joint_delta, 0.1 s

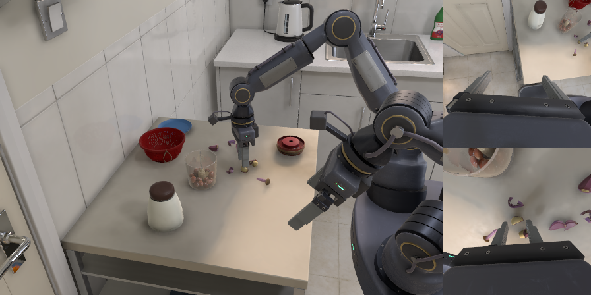R joints -7 37 -1 88 -17 60 -8, 508 -166 917, -4 8 -100, 41 -91 -9, 39. L joints -35 -35 -15 116 -31 72 6, 310 283 1150, 53 -12 -84, -21 -98 0, 110. Torso joints 484. Base. Camera 315 846 1610, 21 -82 -53, -97 -23 -3

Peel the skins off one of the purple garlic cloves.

R511521504500500481480500 B500500500
